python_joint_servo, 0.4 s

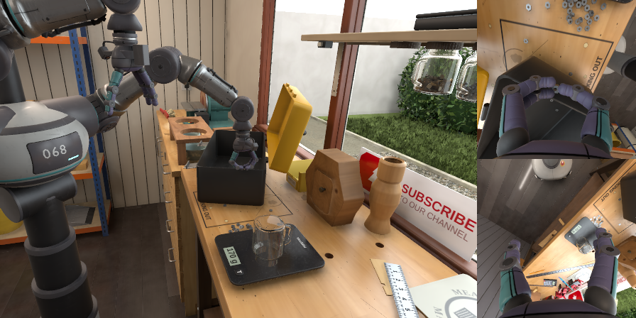R joints 143 -11 56 41 155 106 135, 325 23 357, 0 0 -100, 0 100 0, 83, tips 0 -50 96, 8 49 97, -8 49 97. L joints 132 15 -18 75 8 -52 23, 398 333 132, 7 -2 -100, -64 -77 -3, 3, tips 0 8 84, 8 -6 85, -8 -7 85. Torso joints 390. Camera 722 -346 462, -42 83 -37, 89 46 3
right.servo_j([2.491, -0.200, 0.969, 0.721, 2.702, 1.848, 2.358])
right.gripper.move(0.083)
right.move_thumb(0.000, -0.050, 0.096)
right.move_index(0.008, 0.049, 0.097)
right.move_middle(-0.008, 0.049, 0.097)
left.servo_j([2.309, 0.263, -0.311, 1.314, 0.133, -0.910, 0.397])
left.gripper.move(0.003)
left.move_thumb(0.000, 0.008, 0.084)
left.move_index(0.008, -0.006, 0.085)
left.move_middle(-0.008, -0.007, 0.085)
torso.move(0.390)

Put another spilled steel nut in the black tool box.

right.servo_j([2.490, -0.200, 0.969, 0.719, 2.702, 1.848, 2.357])
left.servo_j([2.396, 0.369, -0.420, 1.421, 0.059, -0.899, 0.287])
left.gripper.move(0.000)
left.move_thumb(0.000, 0.006, 0.083)
left.move_middle(-0.008, -0.004, 0.084)
